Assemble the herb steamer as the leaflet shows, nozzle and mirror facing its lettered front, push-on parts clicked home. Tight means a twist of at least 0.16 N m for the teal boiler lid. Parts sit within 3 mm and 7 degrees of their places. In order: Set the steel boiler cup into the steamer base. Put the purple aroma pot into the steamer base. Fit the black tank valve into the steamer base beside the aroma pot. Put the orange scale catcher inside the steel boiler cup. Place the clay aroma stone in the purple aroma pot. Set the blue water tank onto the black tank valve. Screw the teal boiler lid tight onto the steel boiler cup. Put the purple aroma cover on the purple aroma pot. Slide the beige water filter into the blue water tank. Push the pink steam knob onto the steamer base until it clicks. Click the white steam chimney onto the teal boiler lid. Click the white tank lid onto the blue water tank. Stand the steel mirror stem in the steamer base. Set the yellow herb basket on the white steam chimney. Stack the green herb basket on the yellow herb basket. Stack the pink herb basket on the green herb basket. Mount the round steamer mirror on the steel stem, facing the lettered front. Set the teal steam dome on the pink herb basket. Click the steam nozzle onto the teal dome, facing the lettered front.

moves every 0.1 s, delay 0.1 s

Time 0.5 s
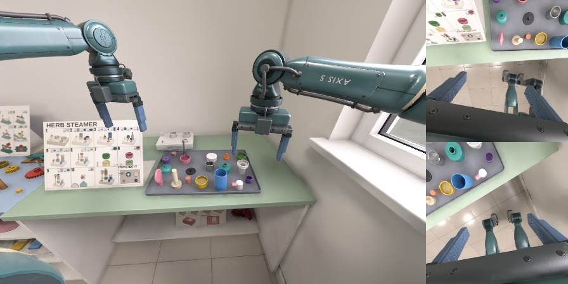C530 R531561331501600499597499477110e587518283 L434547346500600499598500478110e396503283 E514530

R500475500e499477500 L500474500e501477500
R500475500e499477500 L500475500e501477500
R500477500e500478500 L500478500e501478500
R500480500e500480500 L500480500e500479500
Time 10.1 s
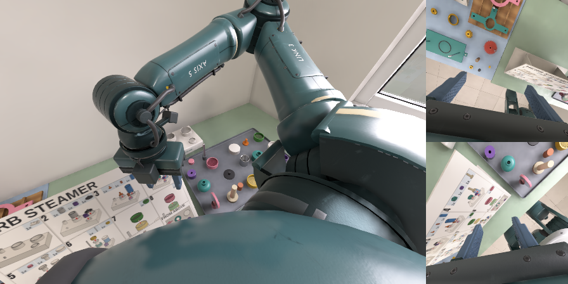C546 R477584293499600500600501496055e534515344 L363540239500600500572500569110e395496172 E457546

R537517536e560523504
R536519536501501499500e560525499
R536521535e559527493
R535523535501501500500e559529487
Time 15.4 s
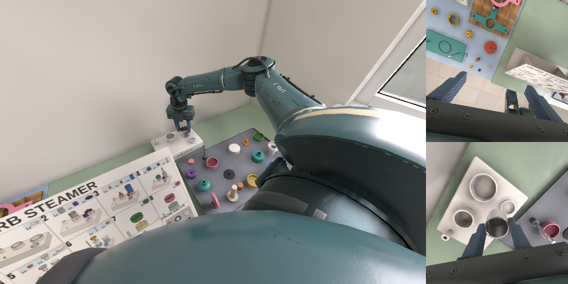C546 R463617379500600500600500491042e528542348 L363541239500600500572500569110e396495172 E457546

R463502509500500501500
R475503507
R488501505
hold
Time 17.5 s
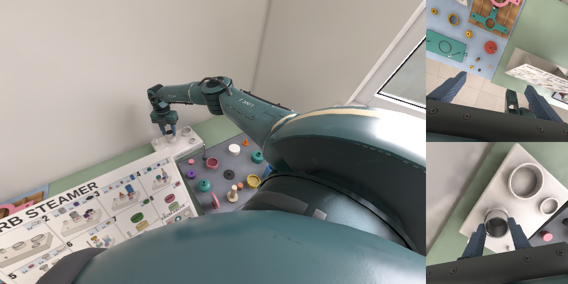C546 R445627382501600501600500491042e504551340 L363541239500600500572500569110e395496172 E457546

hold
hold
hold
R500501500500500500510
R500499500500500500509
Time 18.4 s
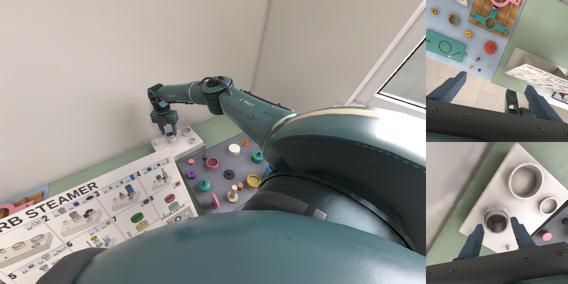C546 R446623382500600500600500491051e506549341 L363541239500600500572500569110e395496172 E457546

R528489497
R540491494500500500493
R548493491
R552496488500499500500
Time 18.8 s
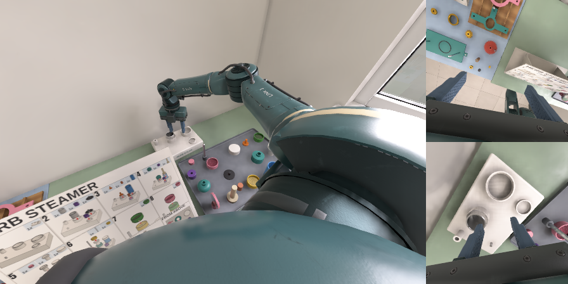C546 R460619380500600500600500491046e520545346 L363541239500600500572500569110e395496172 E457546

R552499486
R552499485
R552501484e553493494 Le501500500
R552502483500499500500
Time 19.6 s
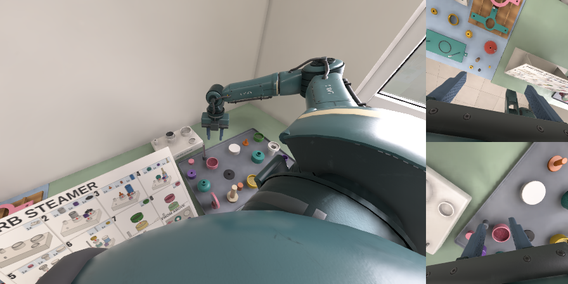C546 R508620365500600500600500493044e575541340 L363541239500600500572500569110e396495172 E457546

R551506484500499500500
R552507484
R552507485500499499500
R552507486e536505461
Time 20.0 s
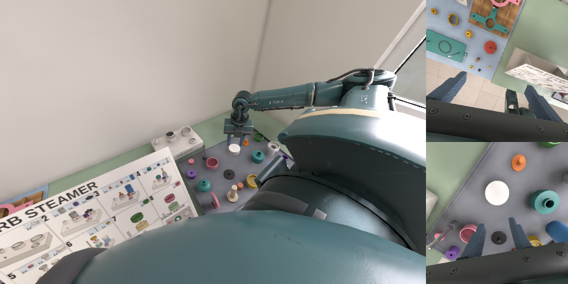C546 R528622358500600500600500494044e590542329 L363541239500600500572500569110e396495172 E457546

R551508487e532506460
R551509488500499500500e528506459
R552510490e524501460
R553511493500499499500e519500463
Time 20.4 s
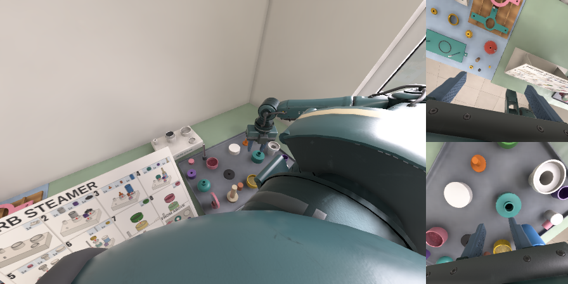C546 R551626353499600500600501495044e605544312 L363540239500600500572500569110e396495172 E457546

R553512496e514500468
R552513499e511499472
R550513503e507499480
R546512506e504501487
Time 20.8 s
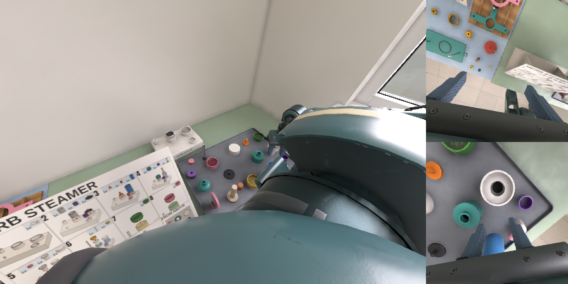C546 R574631352500600500600500496044e612544297 L363540239500600500572500569110e396495172 E457546

R535510508500499500500e501502496
R523507509e500501500
R512504505e499501503
Re500500500
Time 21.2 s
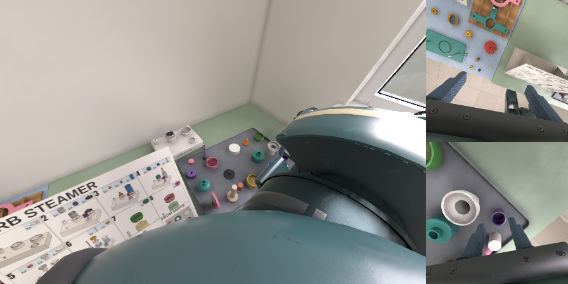C546 R587635355500600500600500497044e613544294 L363540239500600500572500569110e396495172 E457546

hold
hold
R500509501500500499500
R500516501
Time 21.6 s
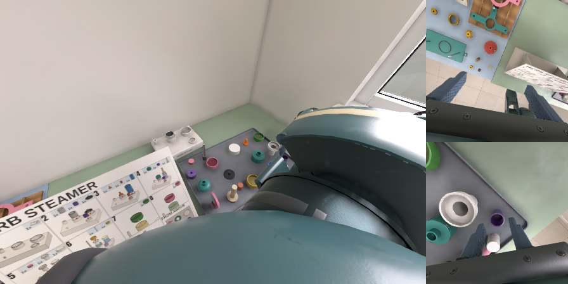C546 R588635355500600500600500497044e613545294 L363540239500600500572500569110e396495172 E457546

R500517500
R500513500
R500507500
hold
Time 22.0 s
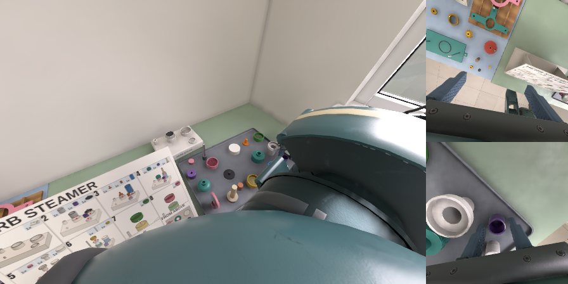C546 R588642355501600500600499497044e611545298 L363540239500600500572500569110e396495172 E457546

hold
R500500500500500500480
hold
hold
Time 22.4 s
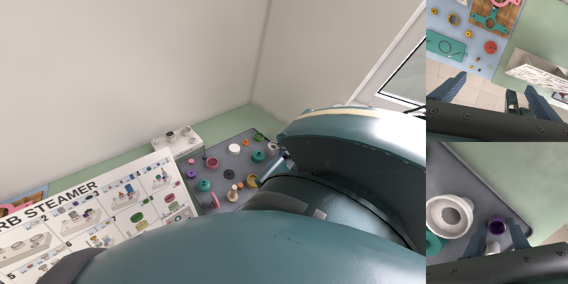C546 R588642355501600500600499497032e611545298 L363540239500600500572500569110e396495172 E457546

hold
hold
R500500500500500500492
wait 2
R498490498e503502491
R495479495
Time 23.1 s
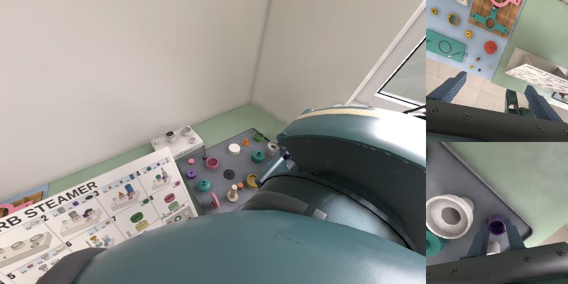C546 R587641355501600500600499497031e612545296 L363540239500600500572500569110e396495172 E457546

R488471492
R478467489
R465470491e501497497
R455477494e497501510
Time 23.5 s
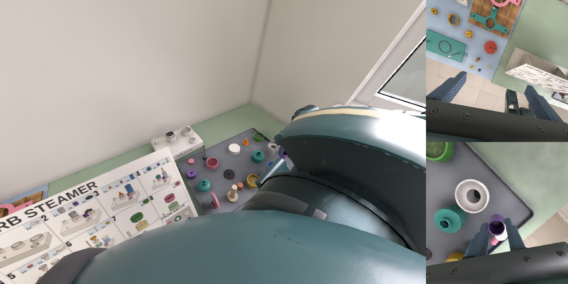C546 R580629351501600501600499497031e613543292 L363540239500600500572500569110e396495172 E457546

R449486501499500501500e492501525
R446493506e487502536
R445497510
R445499513
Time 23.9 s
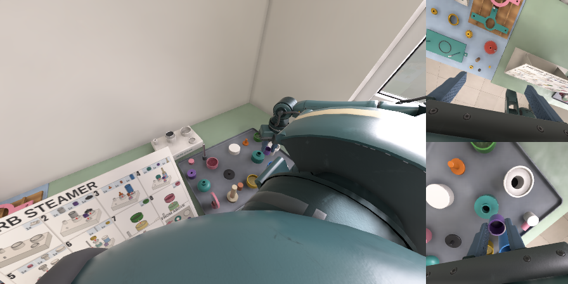C546 R558623352500600500600500497031e610543301 L363540239500600500572500569110e396495172 E457546

R446500516
R447501518
R448502520
R449501520
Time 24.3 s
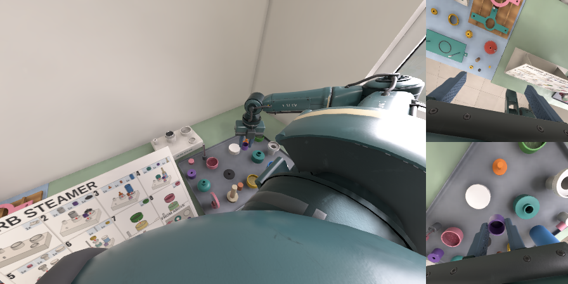C546 R531623361501600500600499497031e592543327 L363540239500600500572500569110e396495172 E457546

R449501521e457496536
R449500521e453496533
R448500521e452496528
R448500520e450499523
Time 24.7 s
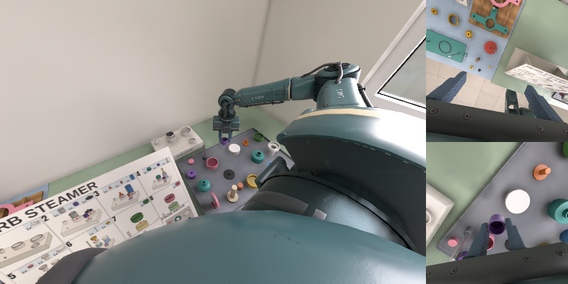C546 R511624369501600500600499497031e577542338 L363541239500600500572500569110e396495172 E457546

R448500517e450499519
R448500515
R448501513
R452503510
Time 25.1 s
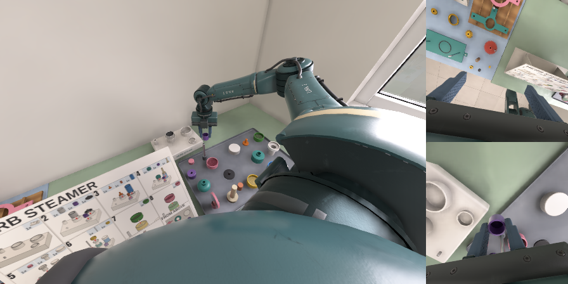C546 R488624376501600500600499497031e554542347 L363540239500600500572500569110e396495172 E457546

R463503508
R474502506500500501500
R486501503
hold
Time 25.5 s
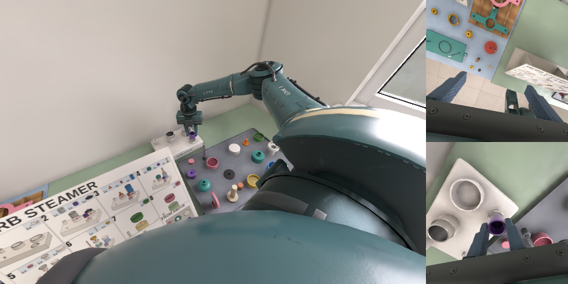C546 R473625379500600500600500497031e536544349 L363540239500600500572500569110e396495172 E457546

hold
hold
hold
R500506500501500499500
R500512499
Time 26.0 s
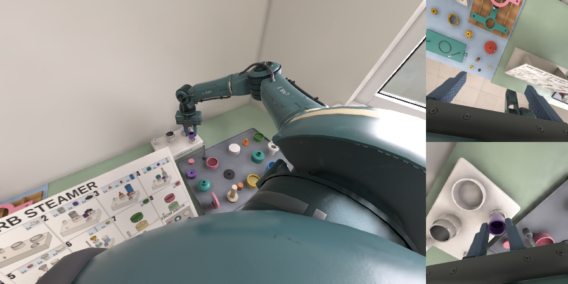C546 R473626379500600500600500497031e536545349 L363540239500600500572500569110e396495172 E457546

R500514498500500499500
R501512499
R501508500
hold
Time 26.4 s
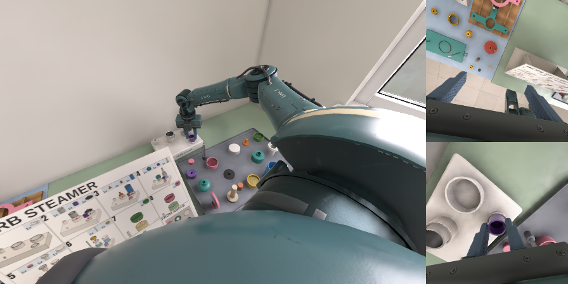C546 R473630379502600500600498497031e535547348 L363540239500600500572500569110e396495172 E457546

hold
hold
R500502500
R500505500
hold
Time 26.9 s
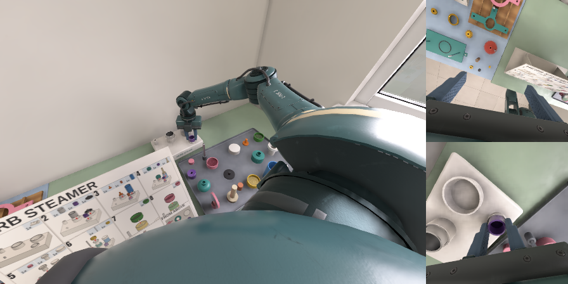C546 R473632379501600500600499497031e534547348 L363540239500600500572500569110e396495172 E457546

hold
hold
R500502501500500500510
R500499501
R500492500
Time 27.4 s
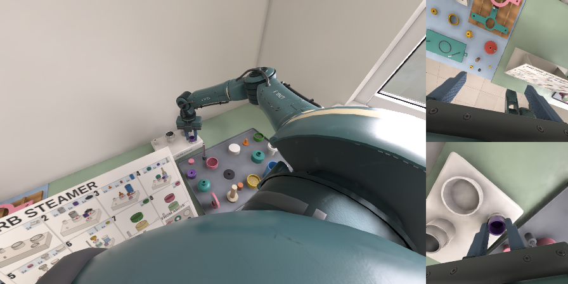C546 R473632379501600500600499497033e534548348 L363540239500600500572500569110e396495172 E457546

R502484499500500501500
R512480498
R524481495
R536485489
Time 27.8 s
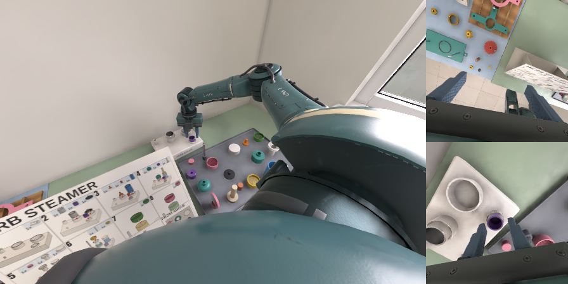C546 R476627379500600501600500497041e539545349 L363540239500600500572500569110e396495172 E457546

R545490482499500500483
R547497475e551493490
R545503470e548497487
R540508465e543501485
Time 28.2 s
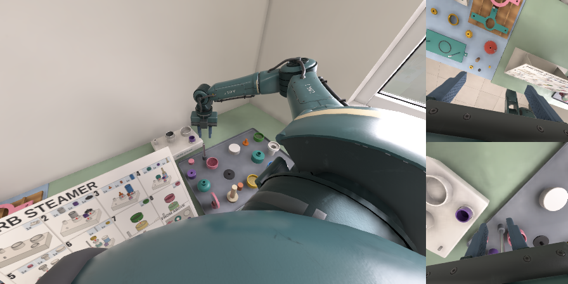C546 R496623369500600500600500497026e564541344 L363541239500600500572500569110e395495172 E457546

R537513461e539503483
R531516458500500500500
R526519457
R521521457
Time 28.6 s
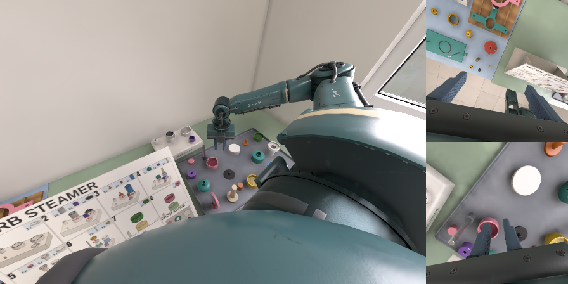C546 R510627354500600500600500497024e577542339 L363541239500600500572500569110e396495172 E457546

R517521459
R513518468
R509513478
R505507489
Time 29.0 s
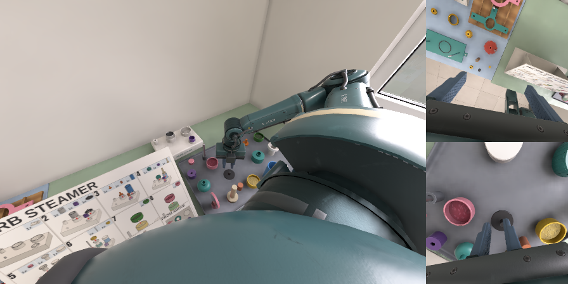C546 R518636337500600500600500497024e583545334 L363541239500600500572500569110e396495172 E457546

R502502497
hold
hold
R500507501
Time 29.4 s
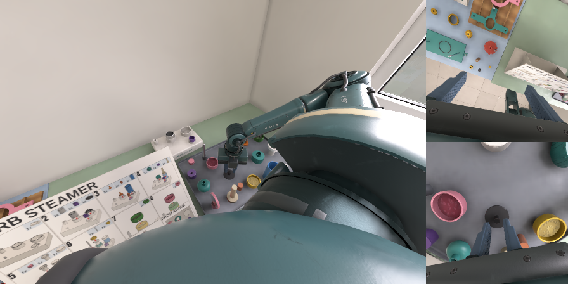C546 R519638334500600500600500497024e584545334 L363541239500600500572500569110e396495172 E457546

R500514502
R500515502
R500511500
R500506500
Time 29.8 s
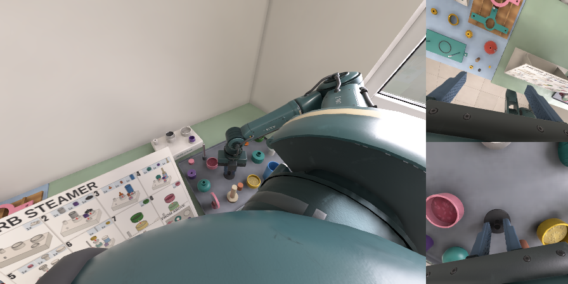C546 R519643335500600500600500497024e581546336 L363541239500600500572500569110e396495172 E457546

R500502500
hold
R500500500500500500485
hold
hold
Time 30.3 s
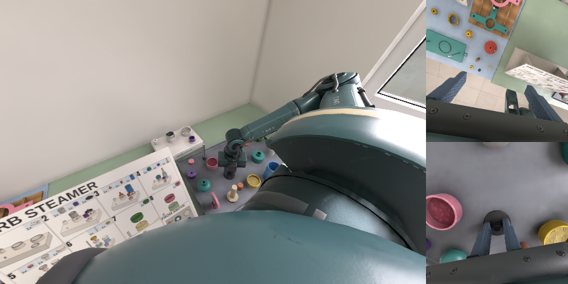C546 R519644335500600500600500497018e581547336 L363541239500600500572500569110e396495172 E457546

hold
hold
hold
R500493505
R499485511
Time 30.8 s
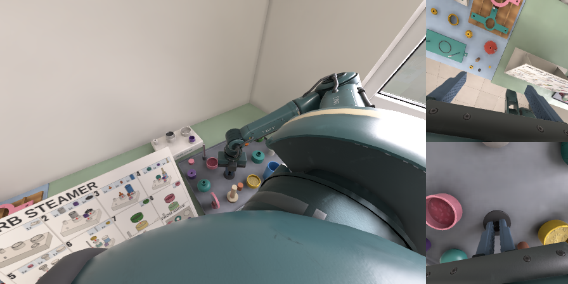C546 R519644335500600500600500497011e581546336 L363541239500600500572500569110e396495172 E457546

R497478522
R495475532
R488475538
R479475542e482493513
